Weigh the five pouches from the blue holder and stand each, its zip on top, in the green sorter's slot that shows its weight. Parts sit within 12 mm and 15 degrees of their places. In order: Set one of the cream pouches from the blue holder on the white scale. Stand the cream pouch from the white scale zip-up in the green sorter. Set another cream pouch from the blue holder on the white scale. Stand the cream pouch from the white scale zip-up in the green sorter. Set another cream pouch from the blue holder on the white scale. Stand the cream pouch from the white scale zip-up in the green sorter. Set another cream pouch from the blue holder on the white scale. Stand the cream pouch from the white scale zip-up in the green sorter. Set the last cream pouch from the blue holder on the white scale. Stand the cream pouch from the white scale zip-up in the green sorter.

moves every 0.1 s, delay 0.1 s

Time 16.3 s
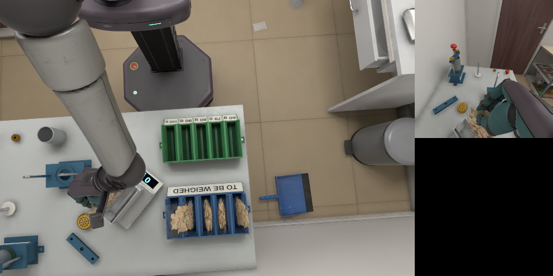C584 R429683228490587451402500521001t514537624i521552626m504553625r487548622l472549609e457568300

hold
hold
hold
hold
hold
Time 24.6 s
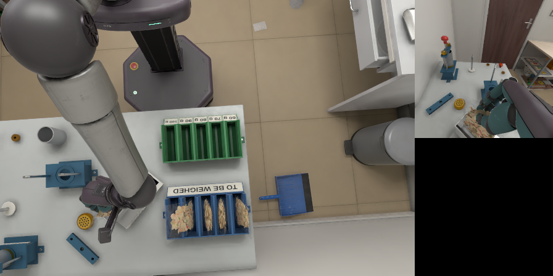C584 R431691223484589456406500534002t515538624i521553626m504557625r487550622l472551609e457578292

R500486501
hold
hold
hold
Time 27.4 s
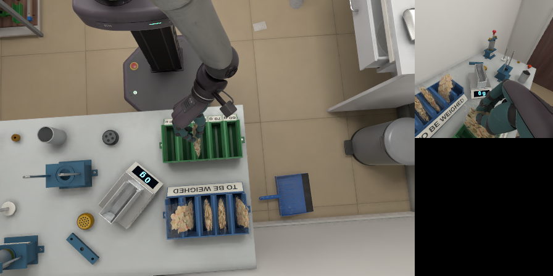C584 R496690273517589457408499461002t515538624i521553626m504557625r487550622l472551609e484563317

R501504503500499499500
hold
hold
hold
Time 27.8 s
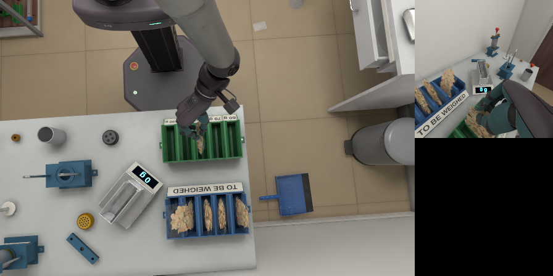C584 R498693275519589458409500459002t515538624i521553626m504557625r487550622l472551609e487565316

R499499501
hold
hold
hold
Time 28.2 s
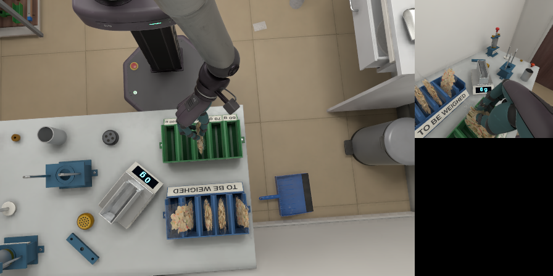C584 R498693275519589458409500459002t515538624i521553626m504557625r487550622l472551609e487565316

hold
hold
hold
hold
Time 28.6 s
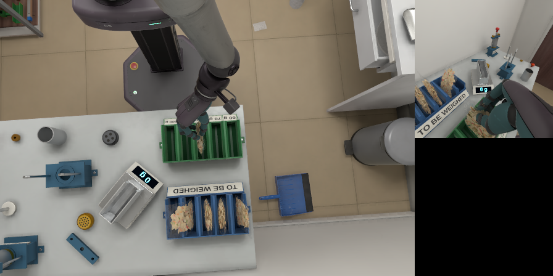C584 R498693275519589458409500459002t515538624i521553626m504557625r487550622l472551609e487565316

hold
hold
hold
Rm500499499
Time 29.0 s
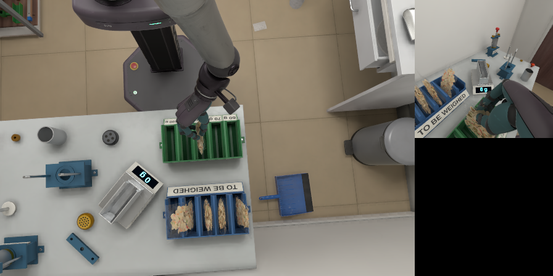C584 R498693275519589458409500459002t515538624i521553626m504557625r487550622l472551609e487565316

hold
hold
R500501501
R501504501
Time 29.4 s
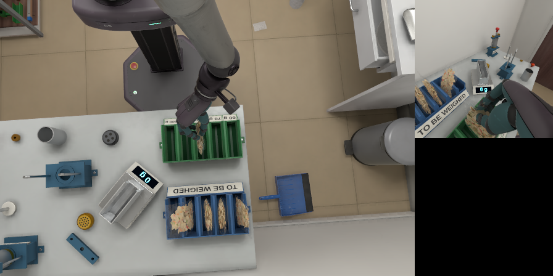C584 R498693275519589458409500459002t515538624i521553626m504556624r487550622l472551609e487565316

R501510501500499500500
R501516501
R500519501
R499519501
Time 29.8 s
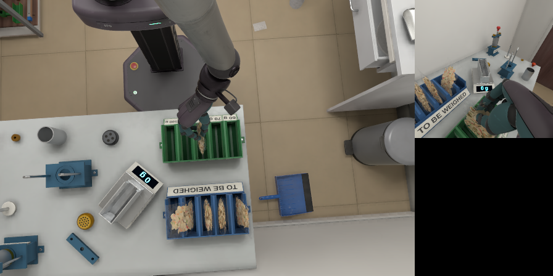C584 R498697275519589458409500459002t515538624i521553626m504556624r487550622l472551609e489568315

R499518500
R499517500
R499516500
R499517501
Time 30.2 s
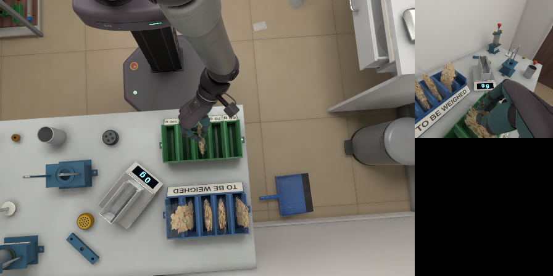C584 R499703274519589458409500458002t515538624i521553626m504556624r487550622l472551609e492573312

R499519501
R499522501
R499526501e517525494
R499529501e518528493
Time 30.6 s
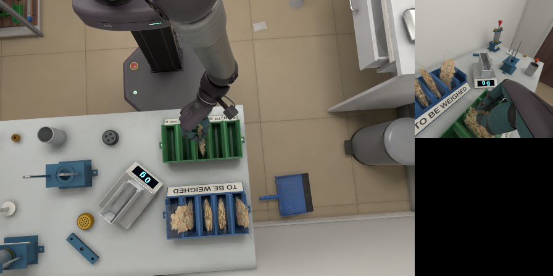C584 R499709274519589458409500458002t515538624i521553626m504556624r487550622l472551609e495578309

R500528501e516527493
R500524501m500499500
R499516501t501503499i500499499m500501500r500502500l500503500
Rt500498500i500504500m500503501r500508500l500506500
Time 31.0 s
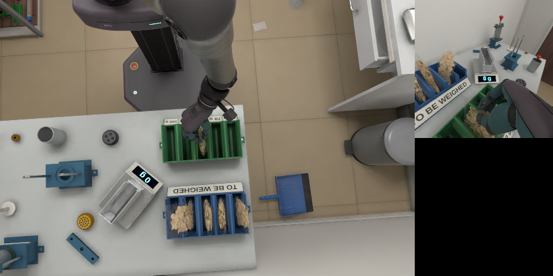C584 R499718274519589458409500458002t515538624i521553626m504556625r487550622l472551609e500586307

Rt500494501i500508500m500505501r501508500l501508500
Ri500508500r501509500l500509500
Rt500495500r500506500l500507500
Rt500498500i500502500l500505500
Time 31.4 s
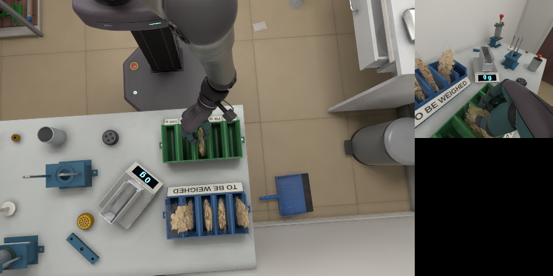C584 R499719274519589458409500458013t515533625i521561625m504561626r488560622l472561609e501589306

hold
hold
R501499501
R503499501
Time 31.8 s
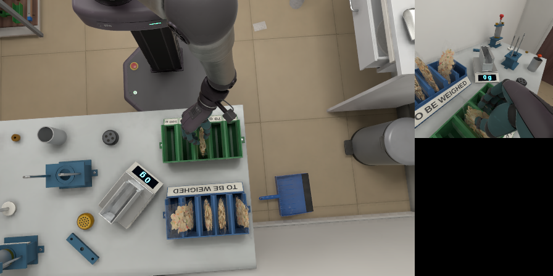C584 R499719274519589458409500458015t515531625i521562625m504562626r487562622l472564609e501589306

R505499501
R507499501
R507499502
R506499502
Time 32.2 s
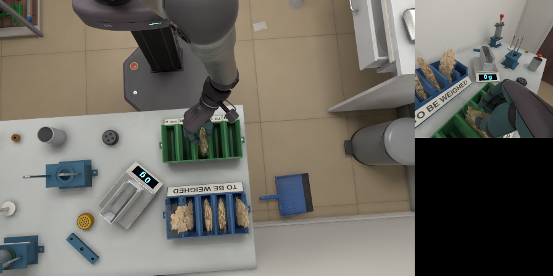C584 R501719274519589458409500458015t515531625i521562625m504562626r487562622l472564609e501589306

R504500502
hold
hold
hold
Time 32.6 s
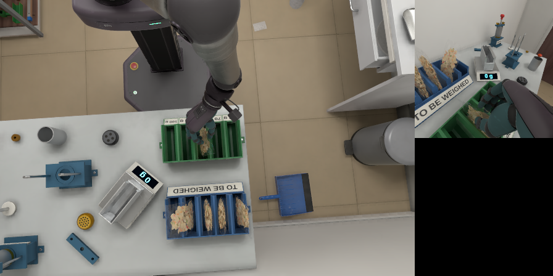C584 R502719275519589458409500458015t515531625i521562625m504562626r487562622l472564609e502589307

R499494501
R500489501
R501479501
R502471501
R502464500
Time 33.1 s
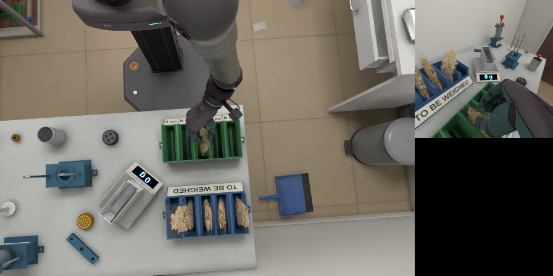C584 R502717275519589458409500458015t515531625i521562625m504562626r487562622l472564609e501587308

R500461499
R498462496
R495466490499500500500t500495500i500505500m500505500r500505500l500505500
R488474476499501500500t500493500i500507500m500508500r500508500l500507500
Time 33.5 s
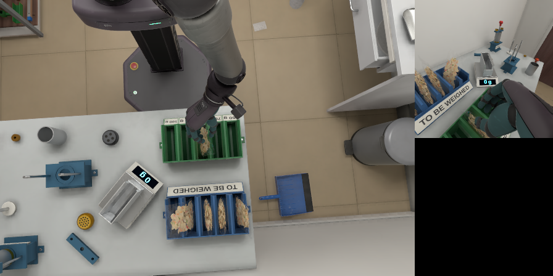C584 R503707275519589458409500458015t515531625i521562625m504562626r487562622l472564609e495576311

R482481462
R477488449499502499500r500503500l500503500
R473493441498502499500
R471497437498502499500
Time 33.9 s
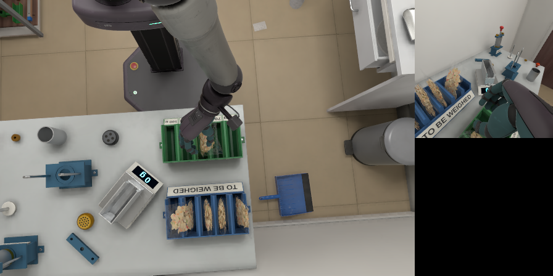C584 R499699264519588457409500459029t515525625i521569625m504569626r487570622l472571609e488571310

R471500436498502499500
R472507439
R475514445498501500500
R480524458498501500500
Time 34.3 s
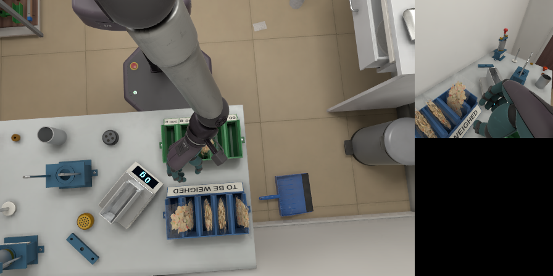C584 R491699244519587455408500461029t515525625i521569625m504569626r487570622l472571609e482574304

R486530472
R491529485
R495522494
R498513499
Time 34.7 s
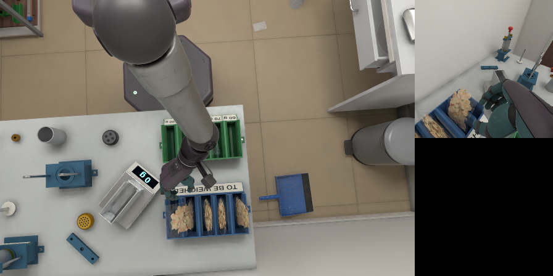C584 R485707233518587454407499462029t515525625i521569625m504569626r487570622l472571609e481582296

hold
R499502501
hold
hold
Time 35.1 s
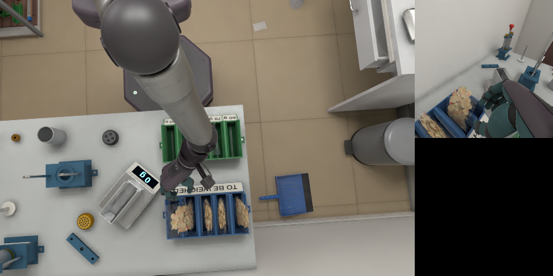C584 R485710232518587454407499462029t515525625i521569625m504569626r487570622l472571609e482585295

hold
R496503499
R493508498
R487515496
R482521494
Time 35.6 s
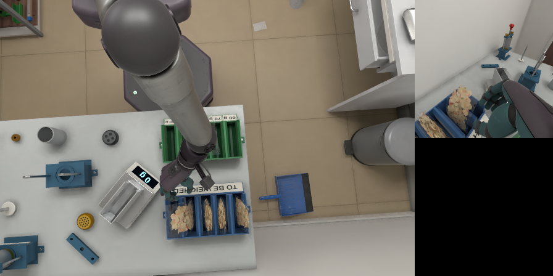C584 R485711232518587454407499462029t515525625i521569625m504569626r487570622l472571609e482586294

R481523489e499521489
R483521484
R489514478
R495507474
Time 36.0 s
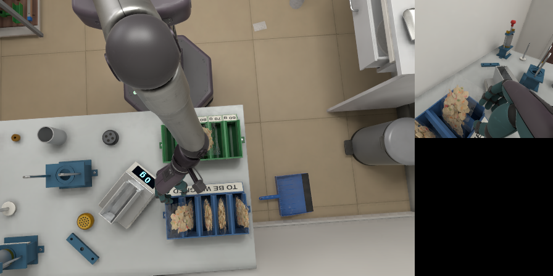C584 R480717229518587454407499462029t515525625i521569625m504569626r487570622l472571609e481592291

R503502473
R510500474
R516499476
R518499478
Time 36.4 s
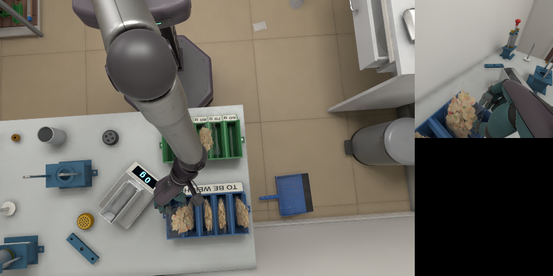C584 R480720220518587454407499462029t515525625i521569625m504569626r487570622l472571609e480597288

R517499480
R515499481
R513500484
R510499486
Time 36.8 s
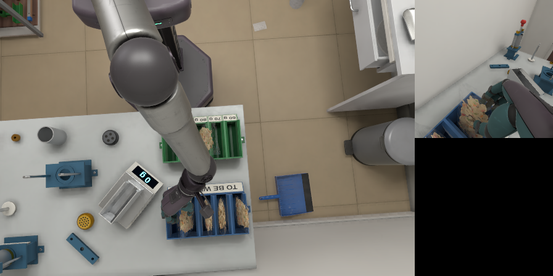C584 R485720214518587454407499462029t515525625i521569625m504569626r487570622l472571609e480600287

R506499491
hold
hold
Rt500507500i500495500m500494500r500494500l500495500
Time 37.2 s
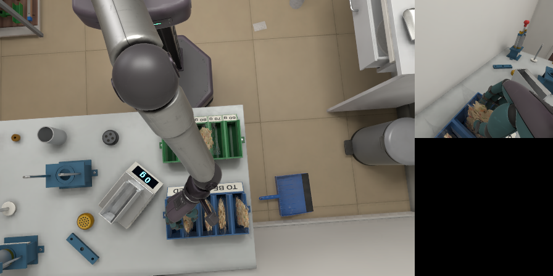C584 R488720209518587454407499462029t515525625i521569625m504569626r487570622l472571609e480602286

hold
Rt500507500i500494500m500494500r500494500l500495500
Rt500506500i500494500m500494500r500494500l500495500
Rt500505500i500494500m500494500r500494500l500494500
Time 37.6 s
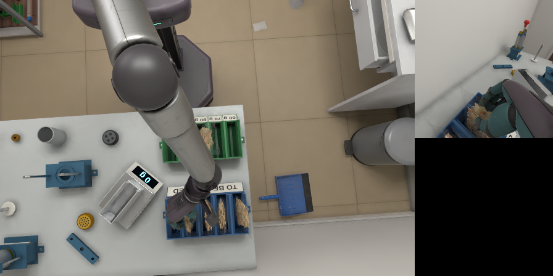C584 R488720209518587454407499462018t515531625i521564626m504564626r487564622l472567609e480602286

Rt500505500i500494500m500494500r500495500l500494500
Rt501506498i500496499m500498499r500494500l500493500
Rt501510497i499495498m501497498r500494500l500493500
Ri499495498r500494499
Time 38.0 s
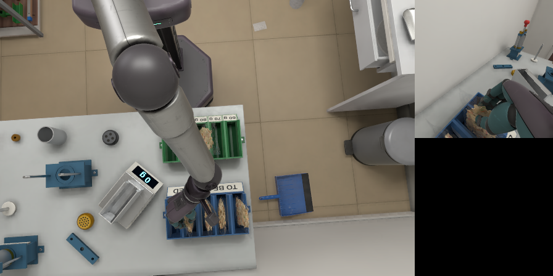C584 R488720209518587454407499462008t515535625i521559626m504558626r487557622l472559609e480602286

Rm500497499
hold
R499498501
R499496501
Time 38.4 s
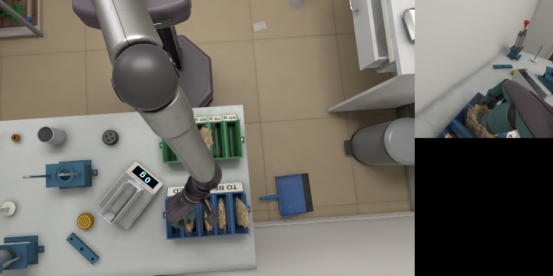C584 R488720209518587454407499462001t515540624i521556625m504556625r487552621l472554609e480602286

R499492501
R499489501
R499481501
R500472501
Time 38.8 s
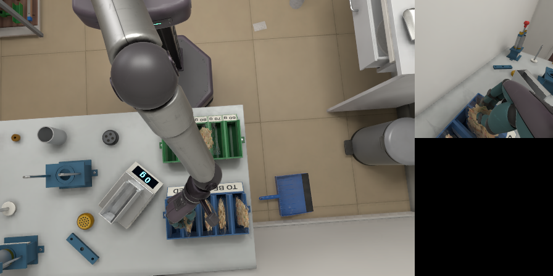C584 R488719209518587454407499462001t515540624i521556625m504556625r487552621l472554609e480601287

R500460501
R500453501
R500452501
R500456501
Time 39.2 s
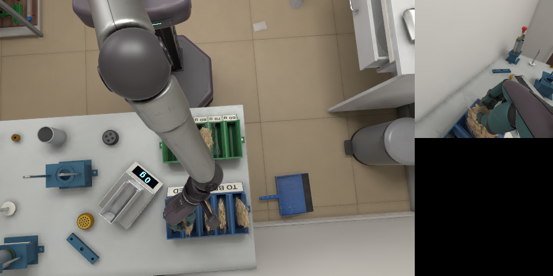C584 R488708209518587453407499462001t515540624i521556625m504556625r487552621l472554609e477593289

R500466501
R499476501
hold
R499493501
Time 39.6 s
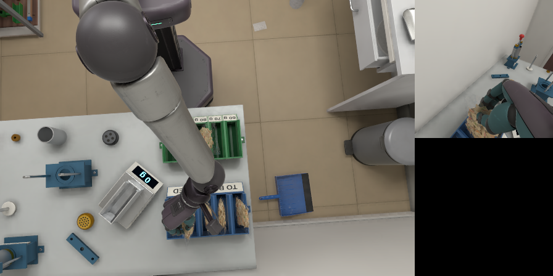C584 R489697209518587454407499462001t515540623i521556625m504556625r487552621l472554609e474585292

hold
hold
hold
hold
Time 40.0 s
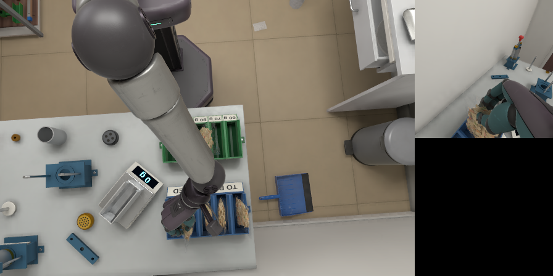C584 R489695209518587454407499462001t515540623i521556625m504556625r487552621l472554609e474584293

R496493502500501500500
R491486503500503500500e497490505
R482475506500505499500e492481509
R474466509500508499500
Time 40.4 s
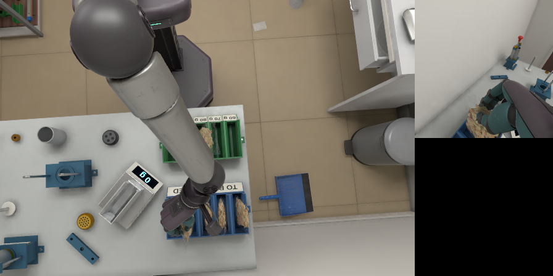C584 R488694209518587453407499463001t515540623i521556625m504556625r487552621l472554609e474583293

R463465512500511500500
R454468515500513500500
R443478517500516500500
R436488520500519500500
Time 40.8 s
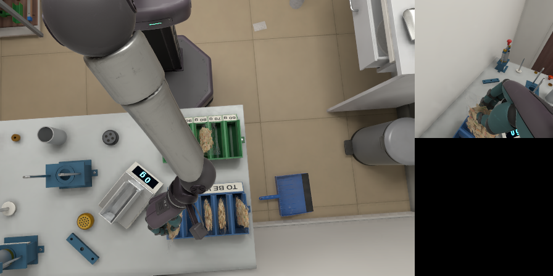C584 R478684212513587452404500473001t515540623i521557625m504556625r487552621l472554609e469574297

R430495521500521500500
R428498522500521500500
R430499522500521500500
R434499521500520500500
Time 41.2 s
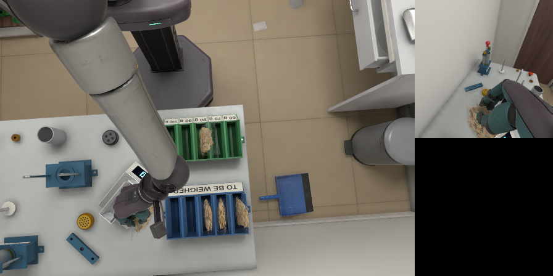C584 R457681218503586450400500494001t515540623i521557625m504556625r487552621l472554609e462570299

R442500518500517500500e486498500
R450502516501515500500
R461504513501511500500
R471506510500509500500
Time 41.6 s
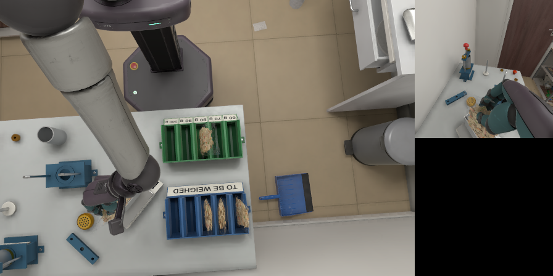C584 R438681223494587450401500513001t515540623i521557625m504556625r487552621l472554609e457568300

R481505506
R489504504500503500500
hold
hold
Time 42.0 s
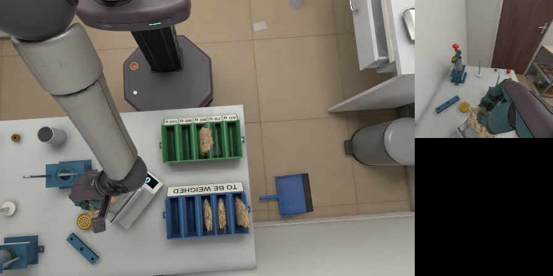C584 R430683226490587451402500520001t515540623i521557625m504556625r487552621l472554609e455569299

hold
hold
hold
hold
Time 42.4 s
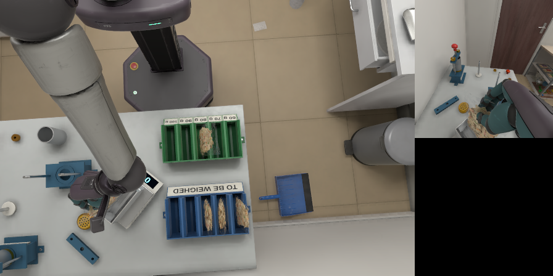C584 R429683226489587451402500521001t515540623i521557625m504556625r487552621l472554609e455569299

hold
hold
hold
hold
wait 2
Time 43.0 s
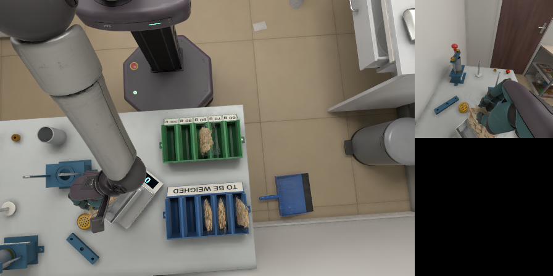C584 R430683226489587451402500521001t515540623i521557625m504556625r487552621l472554609e455569299

hold
hold
hold
hold
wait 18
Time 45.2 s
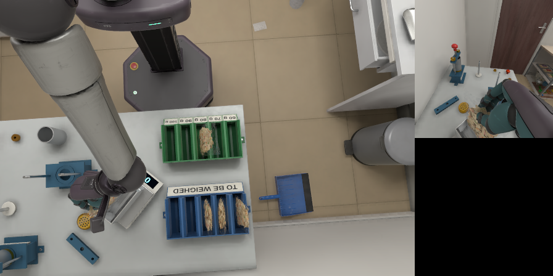C584 R430683226489587451402500521001t515540623i521557625m504556625r487552621l472554609e455569299

hold
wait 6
R500501501
R501504500
R502511500
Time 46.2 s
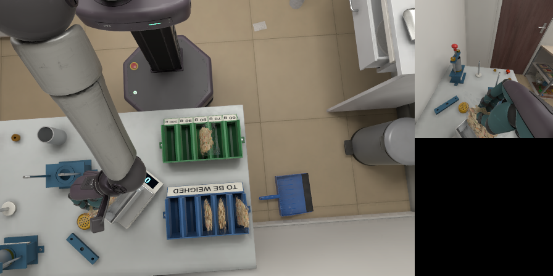C584 R430683226489587451402500521001t515540623i521557625m504556625r487552621l472554609e455569299

R502516500
R500519500
R499519499
R497518498
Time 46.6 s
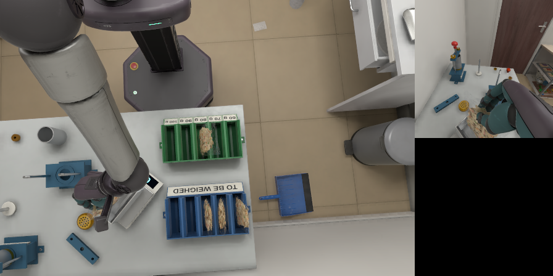C584 R430688226489587452402500521001t515540623i521557625m504556625r487551621l472554609e456572296

R497518498
R497517498
R497517498
R497519499
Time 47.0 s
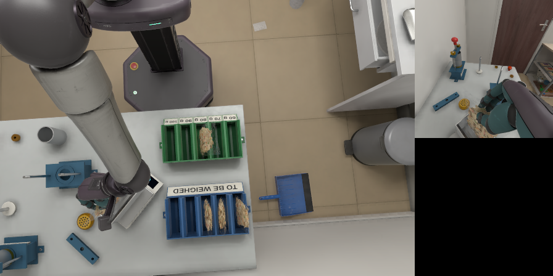C584 R430694225489587452402500521001t515540623i521557625m504556625r487551621l472554609e456576293

R498522500
R499527500
R499530501
R499528501
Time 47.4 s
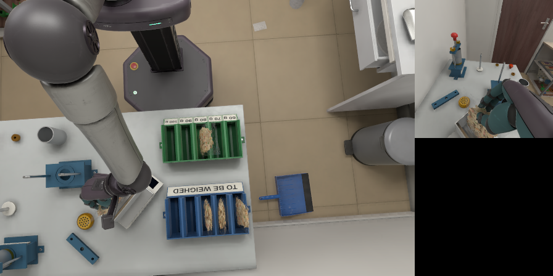C584 R429701224489587452402500521001t515540623i521557625m504556625r487551621l472554609e457581290

R499523501r500501500
R498514502t500494501i501506501m500508501r500509502l499508502
R496507504t500477502i501521502m500517502r500521502l497521503
R495501505t500466501i500526501m500527501r500530501l500532500
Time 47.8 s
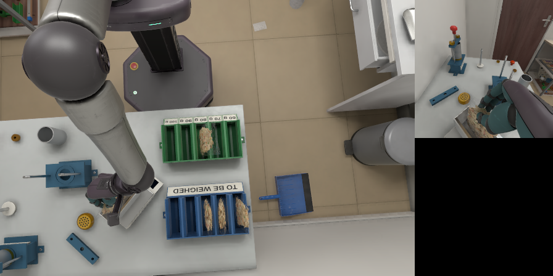C584 R429709224489587452402500521003t515539624i521558625m504557625r487554622l472556610e458588286

R495499505500501500500t500471500i500525499r501523499l501524498
R495498505500502500500t500484499m500517499l501514497
R495498505501504500500r500509498l502507498
R495497505501505500500
